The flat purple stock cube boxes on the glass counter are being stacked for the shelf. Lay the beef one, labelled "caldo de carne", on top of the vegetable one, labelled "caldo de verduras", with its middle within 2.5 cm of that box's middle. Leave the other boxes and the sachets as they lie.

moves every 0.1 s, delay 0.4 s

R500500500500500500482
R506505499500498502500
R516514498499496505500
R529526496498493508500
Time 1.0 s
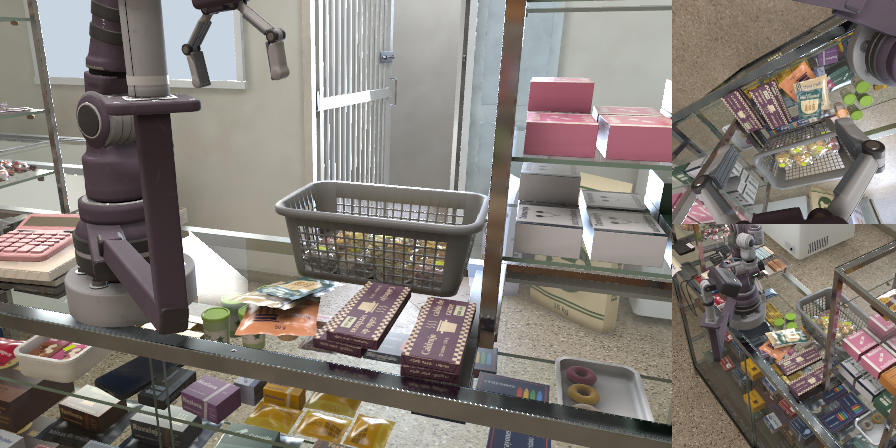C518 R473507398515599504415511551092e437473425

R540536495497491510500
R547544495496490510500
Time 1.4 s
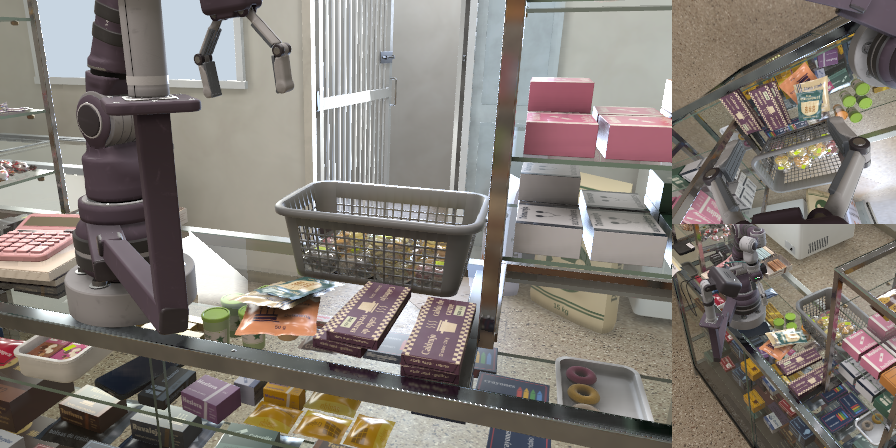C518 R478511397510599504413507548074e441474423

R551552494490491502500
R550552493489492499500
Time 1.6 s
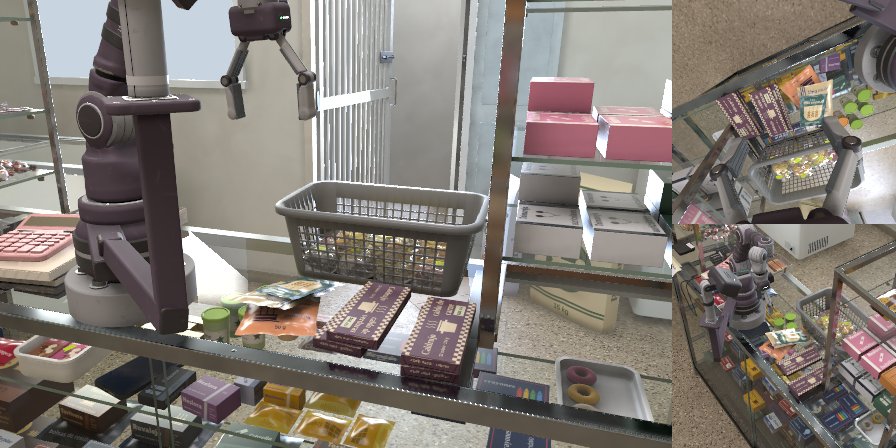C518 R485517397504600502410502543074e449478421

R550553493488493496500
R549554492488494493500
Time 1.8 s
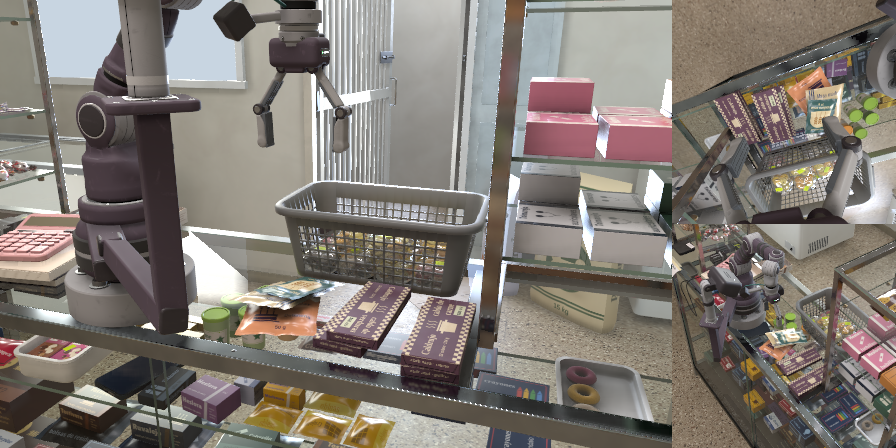C518 R491523396500600500408500539074e453480420

R548555492489495491500
R544554492490496489500
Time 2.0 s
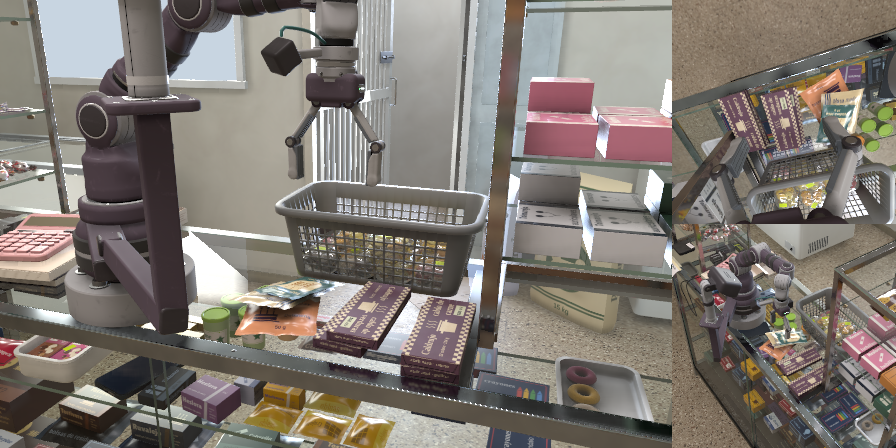C518 R501534395498600492406501533074e463490420

R539552492491496488500
R531546493492497488500
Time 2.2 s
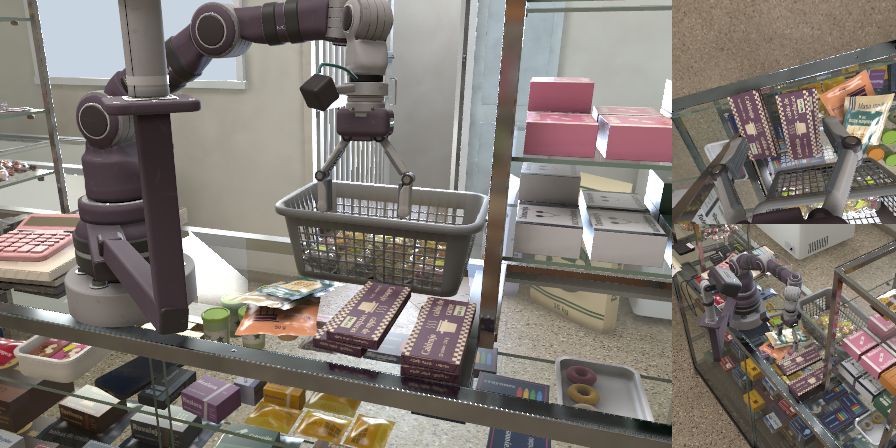C518 R509543394501599486405505529074e468497420

R524539494494498490500
R516527496496499493500
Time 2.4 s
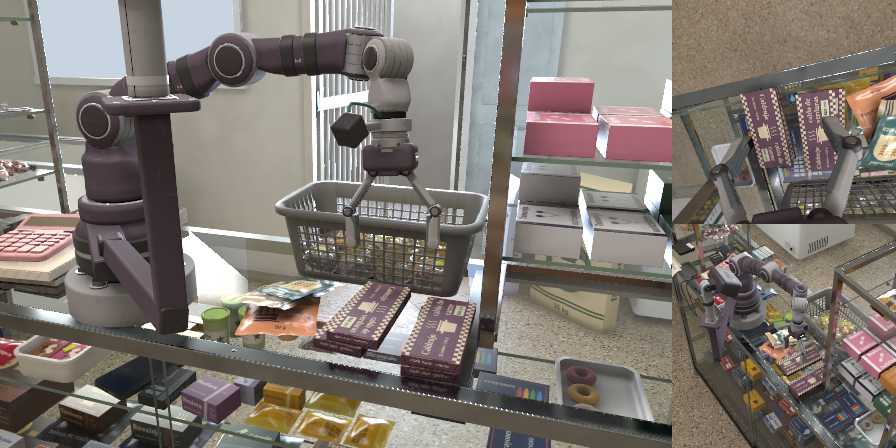C518 R516552392506598480404511527074e471506420

R509515498
hold
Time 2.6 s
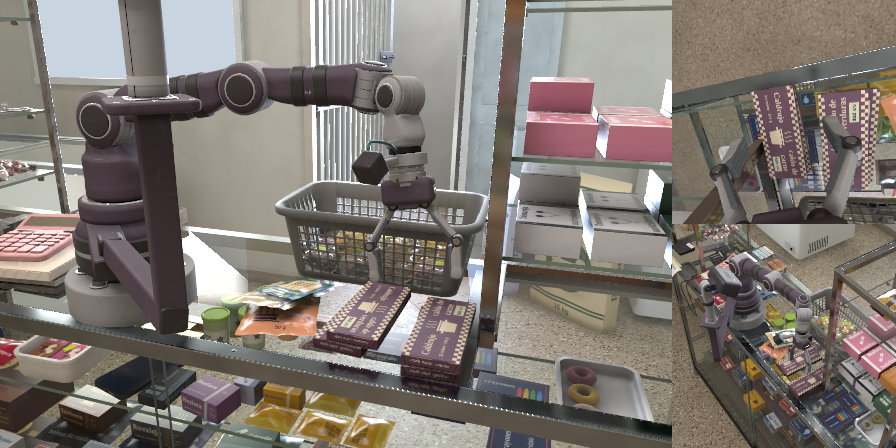C518 R522560391513596476405519524074e473512420

hold
R501501500500500499500
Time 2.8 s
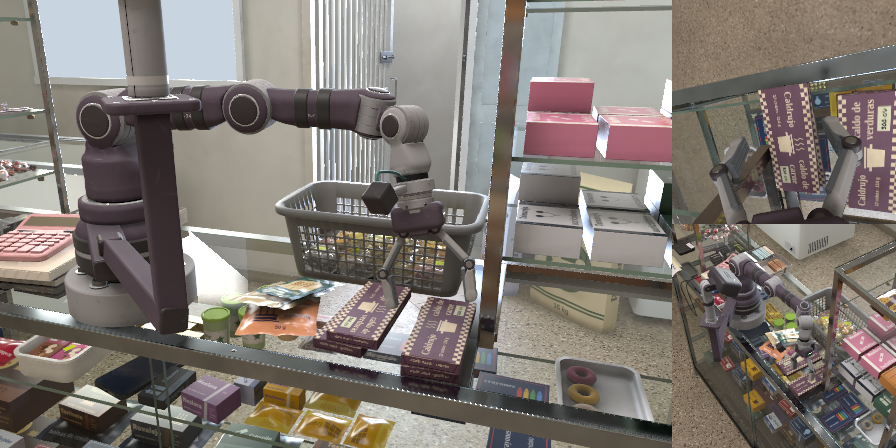C518 R524565391516595474405523523074e473515420

hold
hold
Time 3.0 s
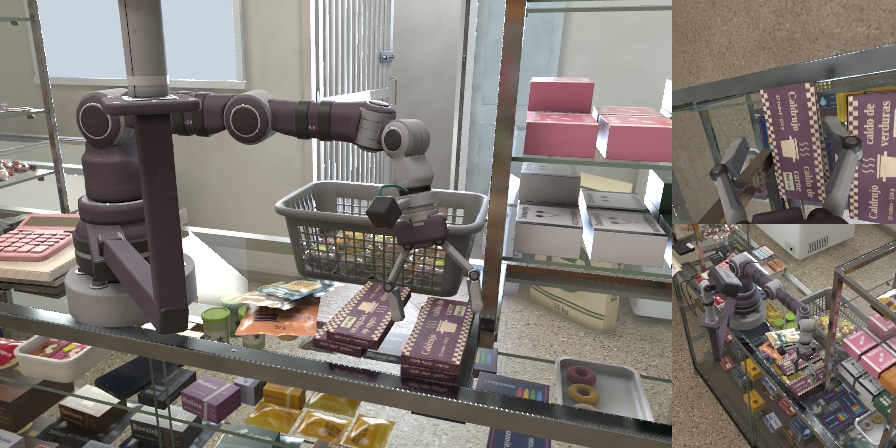C518 R525567390518594473406525522074e473518420

hold
R500508498
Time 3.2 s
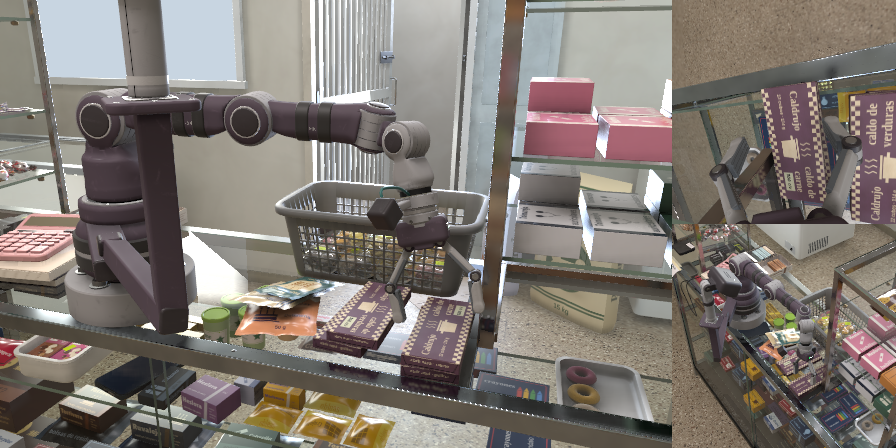C518 R526567390519594473406525522074e473518420

R499516498
R499522498500501500500
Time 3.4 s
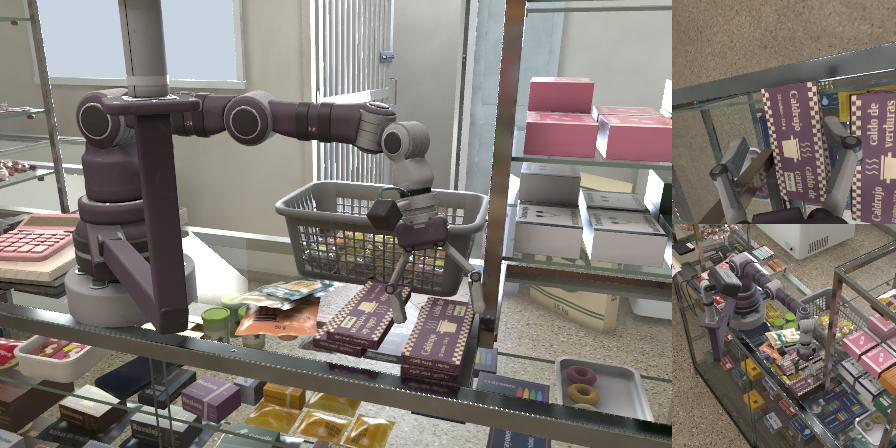C518 R526567390519594473406526523074e473518420

R499522498
R499519499
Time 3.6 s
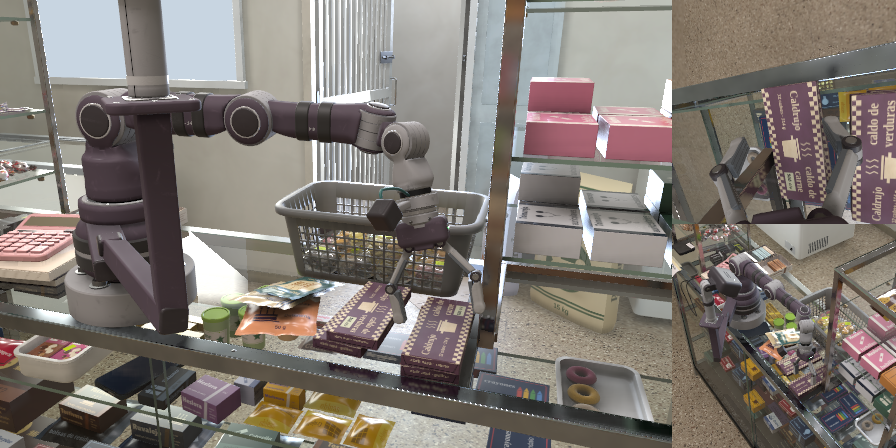C518 R526567390519594473406526522074e473518420

R499515500
R499510500500503500500
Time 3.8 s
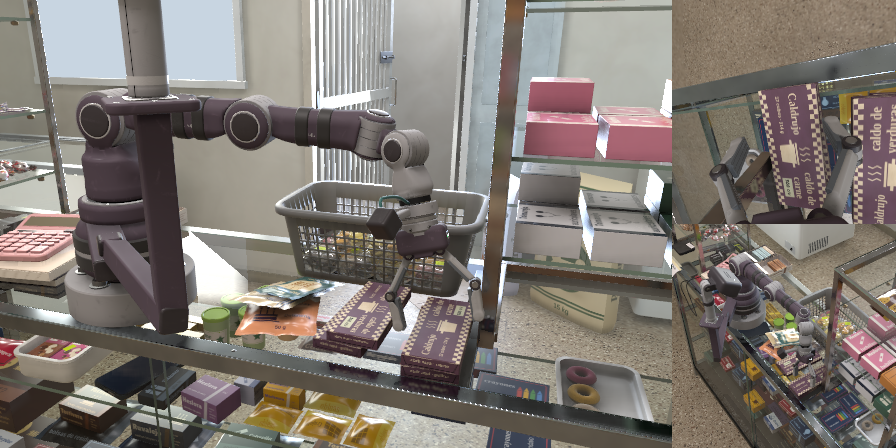C518 R526571390519594473406526523074e473521419

R498504501500506500496
R497501501500508500500
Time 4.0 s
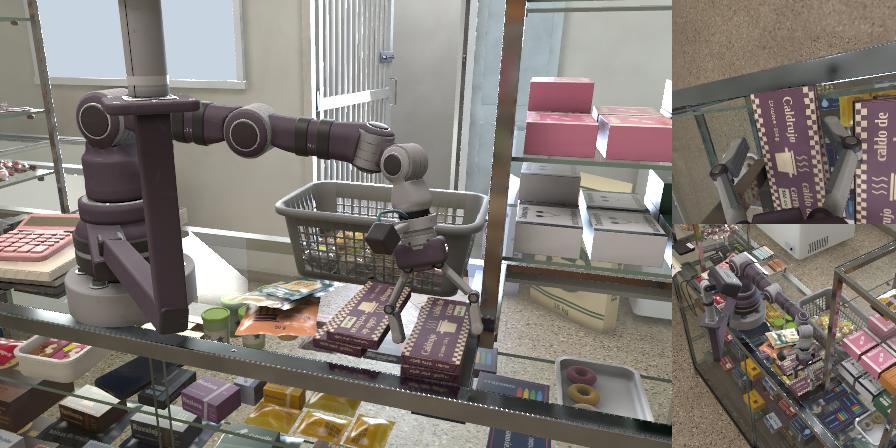C518 R525575390519594472406526523074e473523419

R497499502500508500500
hold
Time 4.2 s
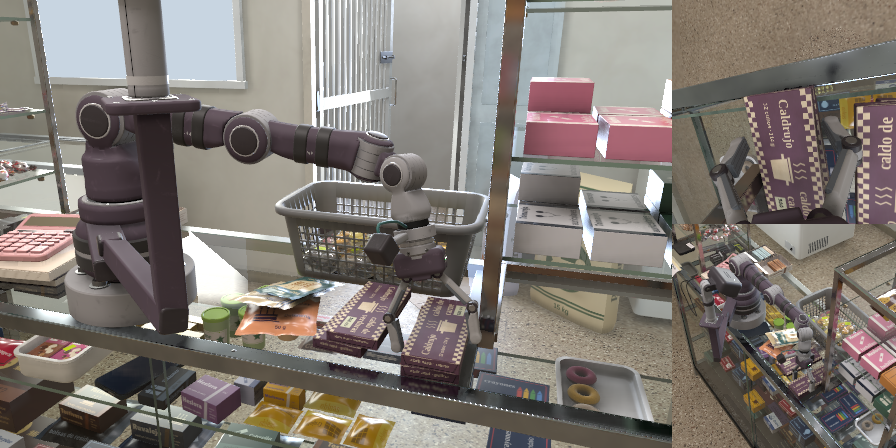C518 R525576390519594472406526524074e473524419

R499500501500503500500
R499500500
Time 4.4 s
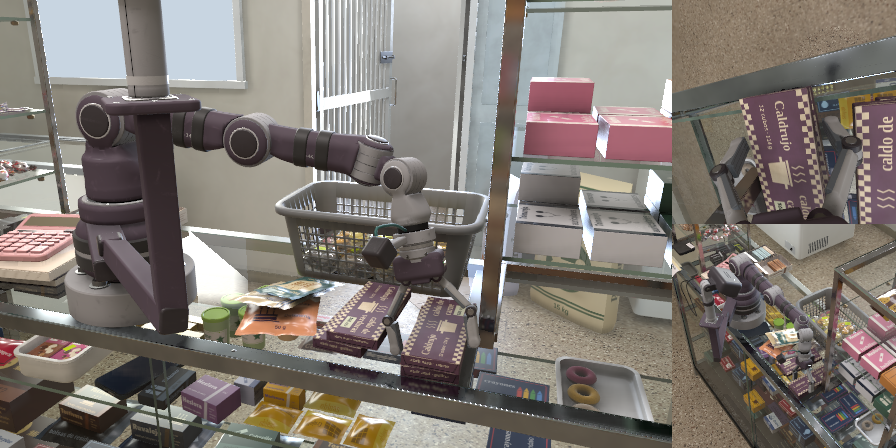C518 R525577390517594472407526528074e473525419

R499500500500501500460
R500500500500500500460
